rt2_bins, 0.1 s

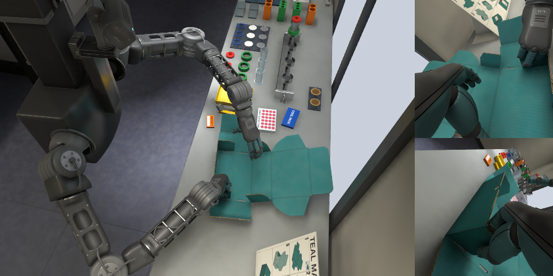R 499 -104 44, 41 1 -91, -2 100 0, 0, tips 13 39 124, 25 49 125, 5 52 125, -10 43 56. L 552 70 133, -9 3 -100, -61 79 8, 96, tips 15 22 118, 21 -115 119, 4 -116 120, -13 -116 116. Base. Camera 530 -656 1178, -10 58 -81, 99 13 -2

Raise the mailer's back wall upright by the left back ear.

0 128 128 128 128 128 128 255 128 128 128 128 128 128 128 128 128 128 128 128 134 131 131 130 130 155 0 128 129 127 128 125 127 128 127 128 128 128 128 128 128 128
